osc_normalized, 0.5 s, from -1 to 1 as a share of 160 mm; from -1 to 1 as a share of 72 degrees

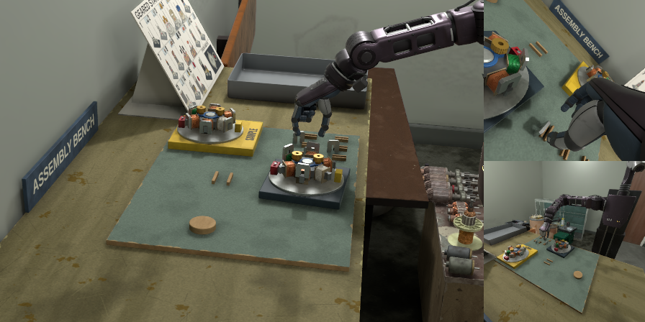R 434 -408 74, 0 0 -100, 99 16 0, 22, tips 13 15 105, 13 63 106, 6 37 62, -8 34 56, -18 33 50. Base. Camera 245 1136 734, 19 -88 -43, -97 -22 3

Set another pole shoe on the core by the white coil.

[-0.008, -0.057, -0.102, 0.001, -0.004, -0.049, 0.44, 0.000, 0.000, 0.000, 0.000, 0.000, 0.000, 0.000, 0.000, 0.000, 0.000, 0.000, 0.000, 0.000, 0.000, 0.000, 0.000, 0.000, 0.000]
